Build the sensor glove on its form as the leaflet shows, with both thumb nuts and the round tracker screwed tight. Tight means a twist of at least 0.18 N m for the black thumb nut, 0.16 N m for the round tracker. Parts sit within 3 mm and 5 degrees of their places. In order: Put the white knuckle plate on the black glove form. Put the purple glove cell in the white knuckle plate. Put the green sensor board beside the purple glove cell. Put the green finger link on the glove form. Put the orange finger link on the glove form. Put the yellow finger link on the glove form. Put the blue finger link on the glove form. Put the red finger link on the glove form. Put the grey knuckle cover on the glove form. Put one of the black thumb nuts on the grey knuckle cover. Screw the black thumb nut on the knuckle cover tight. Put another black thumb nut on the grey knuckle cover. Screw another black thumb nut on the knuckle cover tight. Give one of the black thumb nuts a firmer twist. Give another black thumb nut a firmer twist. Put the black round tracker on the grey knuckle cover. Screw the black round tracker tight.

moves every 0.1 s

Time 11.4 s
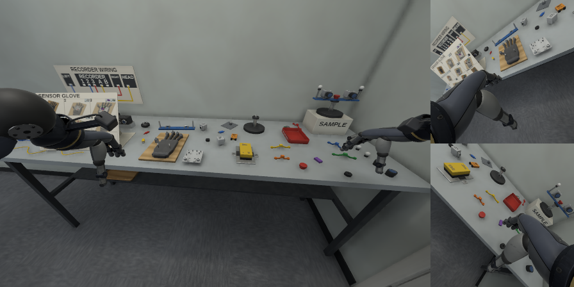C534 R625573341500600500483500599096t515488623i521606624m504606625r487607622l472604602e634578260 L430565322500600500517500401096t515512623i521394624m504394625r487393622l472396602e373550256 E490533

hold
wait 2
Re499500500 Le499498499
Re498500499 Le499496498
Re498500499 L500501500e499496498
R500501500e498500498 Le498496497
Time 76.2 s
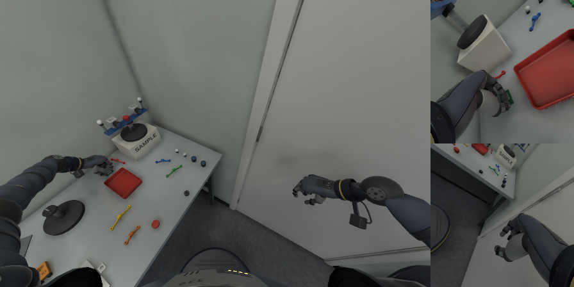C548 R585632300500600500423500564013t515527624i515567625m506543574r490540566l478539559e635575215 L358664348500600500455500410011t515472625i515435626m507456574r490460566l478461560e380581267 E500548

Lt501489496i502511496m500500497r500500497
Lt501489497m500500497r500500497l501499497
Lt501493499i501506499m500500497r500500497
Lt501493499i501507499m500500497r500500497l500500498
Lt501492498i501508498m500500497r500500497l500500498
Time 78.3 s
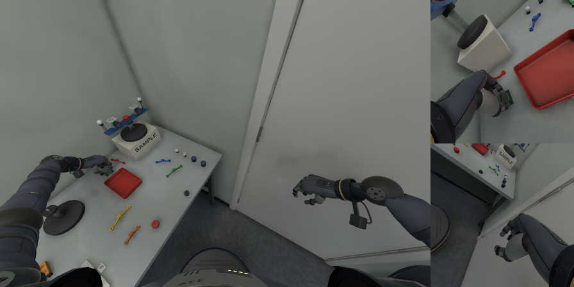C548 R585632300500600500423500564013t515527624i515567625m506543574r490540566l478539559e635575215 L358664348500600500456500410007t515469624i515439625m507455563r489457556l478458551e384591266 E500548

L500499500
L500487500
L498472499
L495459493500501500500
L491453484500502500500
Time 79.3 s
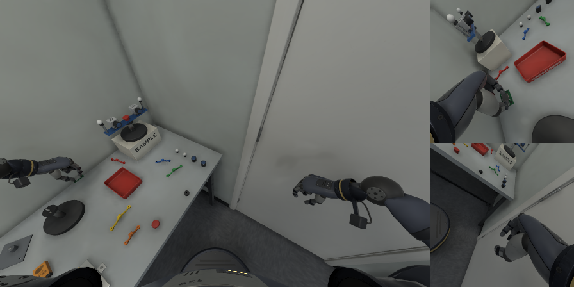C548 R585632300500600500423500564013t515527624i515567625m506543574r490540566l478539559e636575215 L343640324500600500450500414007t515469624i515439625m507455563r489457556l478458551e370577241 E500548

L468500449499504500500
L469500449499505500500
L469499450499506500500e497490489
L469499450499507500500e498493496
L470499449500508500500e498497503
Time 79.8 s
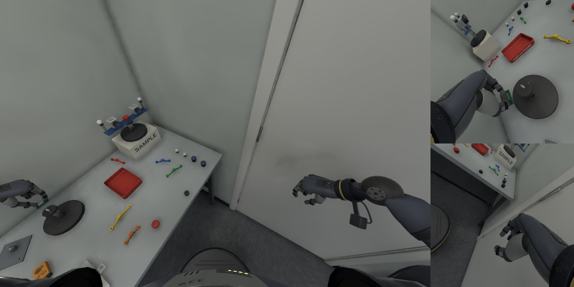C548 R585632300500600500423500564013t515527624i515567625m506543574r490540566l478539559e636575215 L326640296499600500441500419007t515469624i515439625m507455563r489457556l478458551e368571232 E500548

L474500448500509499500
L480500448499509500500
L491501455498508500500
L500501463498507500500
L504500468499507500500e499500478
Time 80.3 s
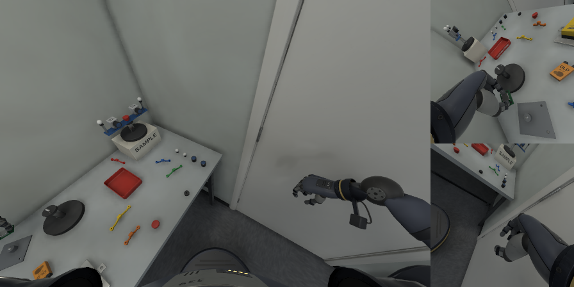C548 R585632300500600500423500564013t515527624i515567625m506543574r490540566l478539559e636575215 L317640271500600500429500429007t515469624i515439625m507455563r489457556l478458551e367570231 E500548

L505500469499507500500e501502476
L509501470499506499500e503501471
L513500471500507499500e505503467
L514500470500507500500e508506465
L515499469500507500500e510506466
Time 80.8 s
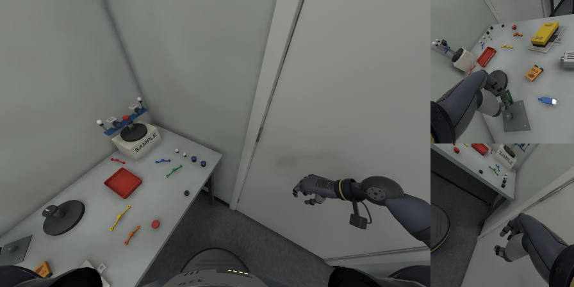C548 R585632300500600500423501564013t515527624i515567625m506543574r490540566l478539559e636575215 L323640254500600500421500439007t515469624i515439625m507455563r489457556l478458551e370571214 E500548

L516499468499508500500
L514499472499508500500
L511500478500506500500
L507500487500503499500
hold
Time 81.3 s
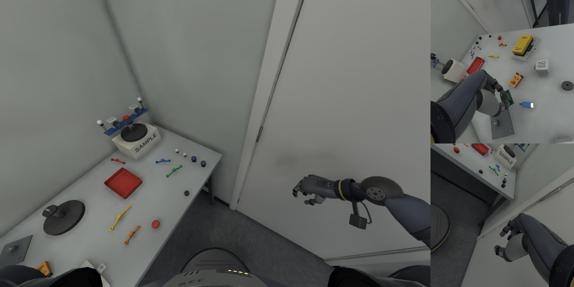C548 R585632300500600500423500564013t515527624i515567625m506543574r490540566l478539559e636575215 L329639241500600500414500449007t515469624i515439625m507455563r489457556l478458551e374573201 E500548

hold
hold
hold
B500500501
B500500509
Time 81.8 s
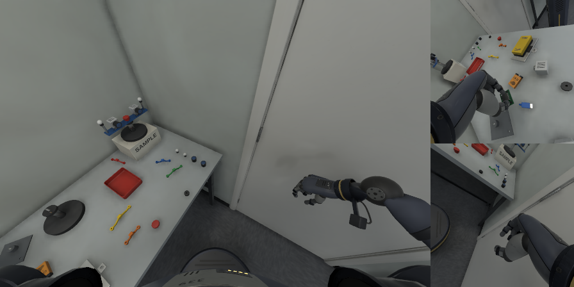C548 R585632300500600500423500564013t515527624i515567625m506543574r490540566l478539559e636575214 L329639241500600500414500449007t515469624i515439625m507455563r489457556l478458551e374573202 E500548

B500500522
L500500498 B500500537
R499500501 B500500549
B500500559
L500500499 B500500566
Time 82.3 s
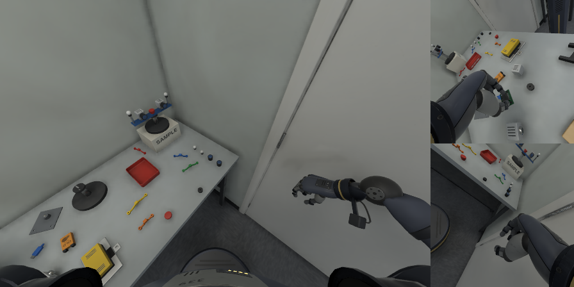C548 R585632301500600500423500564013t515527624i515567625m506543574r490540566l478539559e636575212 L330639241500600500414500449007t515469624i515439625m507455563r489457556l478458551e374573204 E500548

L500500499 B500500571
R499499500 B500500572
B500500570
R500500500 B500500565
B500500557
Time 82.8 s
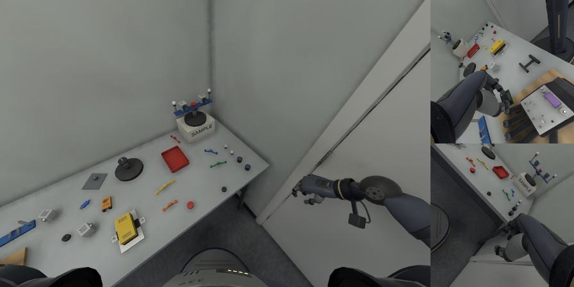C548 R585632301501600500423501564013t515527624i515567625m506543574r490540566l478539559e636575212 L330640240500600500414500449007t515469624i515439625m507455563r489457556l478458551e374573204 E500548

B500500546
R501500500 B500500534
L500500501 B500500521
R501500499 L500500502
L501499502
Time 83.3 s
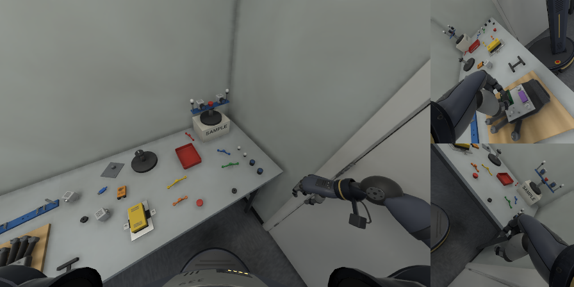C548 R585632300501600500423501564013t515527624i515567625m506543574r490540566l478539559e636575215 L329640241500600500414500449007t515469624i515439625m507455563r489457556l478458551e374573201 E500548

L501499501
hold
hold
hold
L499509500
L499518500
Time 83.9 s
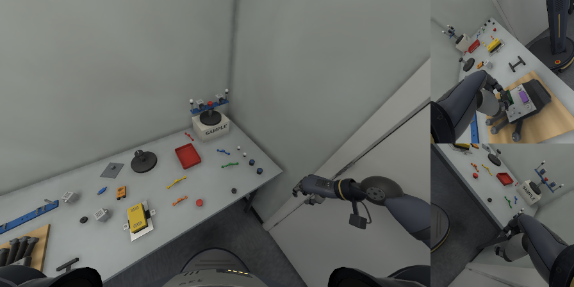C548 R585632300500600500423500564013t515527624i515567625m506543574r490540566l478539559e636575215 L329641241500600500414500449007t515469624i515439625m507455563r489457556l478458551e374573202 E500548

L500523500
L500523500
L500520500
L500514500
L500507500
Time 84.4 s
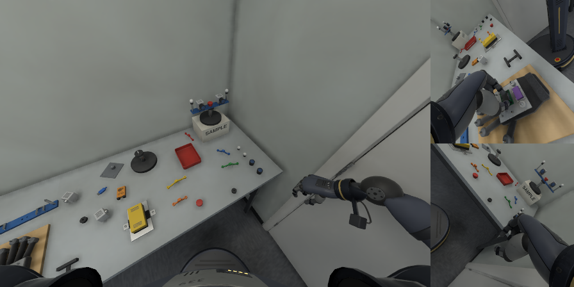C548 R585632300500600500423500564013t515527624i515567625m506543574r490540566l478539559e636575215 L329652241501600500414500449007t515469624i515439625m507455563r489457556l478458551e374578207 E500548

hold
L500500500i502511496
hold
hold
L500501501500498502500
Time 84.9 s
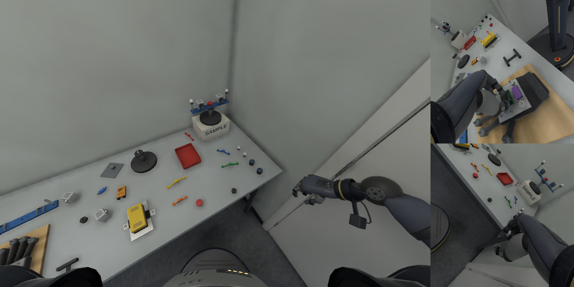C548 R585632300500600500423500564013t515527624i515567625m506543574r490540566l478539559e636575215 L329653241500600500414500449007t515469624i516440625m507455563r489457556l478458551e374579207 E500548

L501501501499496503500
L501501500
hold
L500502500
hold
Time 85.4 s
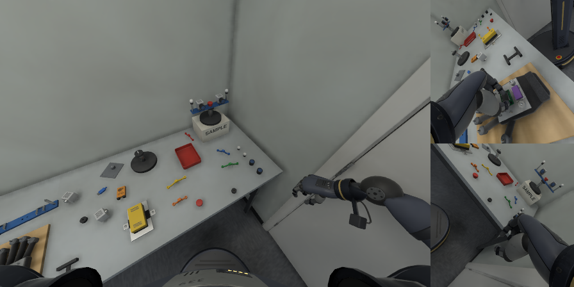C548 R585632300500600500423500564013t515527624i515567625m506543574r490540566l478539559e636575215 L329653241498600499416497446007t515469624i516440625m507455563r489457556l478458551e375579205 E500548

L500502500
L500503500
L500503500
L500502500
hold
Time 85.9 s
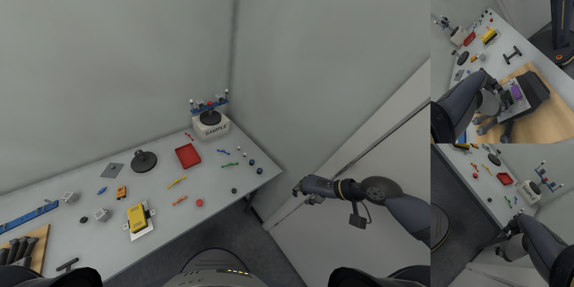C548 R585632300500600500423500564013t515527624i515567625m506543574r490540566l478539559e636575215 L329655241498600499416497446007t515469624i516440625m507455563r489457556l478458551e375580206 E500548

hold
Lt501492498i501508498
Lt500497499i500503499
Lt500501500i500499500
Lt500502500i500498500
Lt500503500i500497500
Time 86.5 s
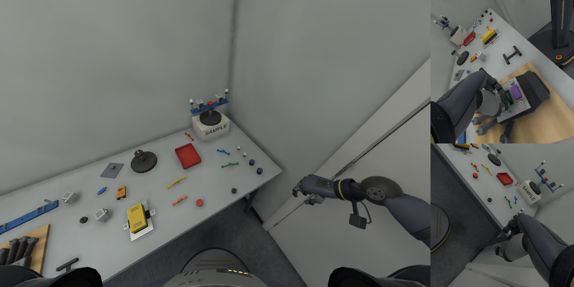C548 R585632300500600500423500564013t515527624i515567625m506543574r490540566l478539559e636575215 L329655241498600499416497446009t514471624i516438625m507455563r489457556l478458551e375580206 E500548

Lt500504500i500497500
Lt500502500
hold
Li500499500
Li500498500m500501505r500500503l501501504
Lm499501506r500501504l500501503
